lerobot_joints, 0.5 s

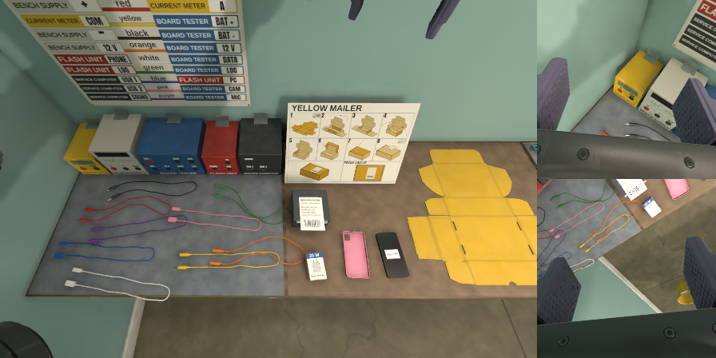R joints 126 -8 -125 38 -39 98 -142, 613 25 643, 0 0 -100, 0 -100 0, 94. L joints -56 33 69 136 13 -57 -126, 192 680 425, 54 80 -27, 83 -56 -1, 94. Torso joints 492. Base. Camera 219 28 823, 43 21 -88, 43 -90 0
{"right_j1.pos": 125.6, "right_j2.pos": -8.2, "right_j3.pos": -124.7, "right_j4.pos": 37.6, "right_j5.pos": -38.8, "right_j6.pos": 97.6, "right_j7.pos": -142.1, "right_grip.pos": 100, "left_j1.pos": -56.0, "left_j2.pos": 32.6, "left_j3.pos": 69.3, "left_j4.pos": 136.1, "left_j5.pos": 13.2, "left_j6.pos": -57.5, "left_j7.pos": -126.3, "left_grip.pos": 100, "t1.pos": 491.6, "forward.pos": 0.0, "left.pos": 0.0, "turn_left.pos": 0.0}

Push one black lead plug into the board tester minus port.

{"right_j1.pos": 125.6, "right_j2.pos": -8.1, "right_j3.pos": -124.7, "right_j4.pos": 37.7, "right_j5.pos": -38.8, "right_j6.pos": 97.5, "right_j7.pos": -142.1, "right_grip.pos": 100, "left_j1.pos": -57.2, "left_j2.pos": 31.4, "left_j3.pos": 69.2, "left_j4.pos": 135.8, "left_j5.pos": 21.5, "left_j6.pos": -61.7, "left_j7.pos": -129.5, "left_grip.pos": 100, "t1.pos": 492.0, "forward.pos": 0.0, "left.pos": 0.1, "turn_left.pos": 0.0}
